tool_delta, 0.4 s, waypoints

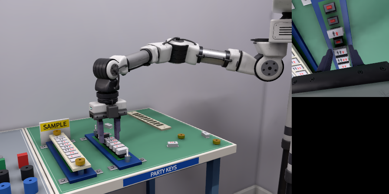R -121 325 839, 0 100 -1, 86 0 51, 43. Base. Camera 1186, 0 22 98, 100 1 0

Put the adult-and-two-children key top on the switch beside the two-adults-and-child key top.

R499502485500500496500 B500500500
